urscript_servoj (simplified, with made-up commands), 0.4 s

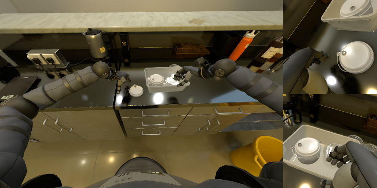R joints 55 67 -56 113 72 -51 50, 541 -227 108, -1 47 -88, 100 4 1, 41, tips 15 19 124, 21 75 125, 4 75 125, -12 76 122, -27 78 109. L joints 66 38 -72 101 54 -63 30, 579 90 40, 1 0 -100, -85 53 -1, 96, tips 15 12 123, 21 -106 124, 4 -106 125, -13 -107 122, -28 -104 102. Torso joints 664. Camera 126 -3 519, 63 -2 -78, -4 -100 0
right: servoj([0.9620, 1.1737, -0.9712, 1.9694, 1.2625, -0.8941, 0.8737])
right: rq_move(145)
right: set_thumb([0.015, 0.019, 0.124])
right: set_index([0.021, 0.075, 0.125])
right: set_middle([0.004, 0.075, 0.125])
right: set_ring([-0.012, 0.076, 0.122])
right: set_little([-0.027, 0.078, 0.109])
left: servoj([1.1457, 0.6627, -1.2509, 1.7601, 0.9366, -1.0977, 0.5259])
left: rq_move(0)
left: set_thumb([0.015, 0.012, 0.123])
left: set_index([0.021, -0.106, 0.124])
left: set_middle([0.004, -0.106, 0.125])
left: set_ring([-0.013, -0.107, 0.122])
left: set_little([-0.028, -0.104, 0.102])
set_torso([0.664])

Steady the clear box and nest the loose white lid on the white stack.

right: servoj([0.9594, 1.1737, -0.9724, 1.9689, 1.2602, -0.8911, 0.8736])
right: set_thumb([0.015, 0.018, 0.125])
right: set_index([0.021, 0.075, 0.126])
left: servoj([1.1541, 0.5534, -1.2787, 1.7531, 0.8637, -1.1459, 0.6248])
set_torso([0.665])
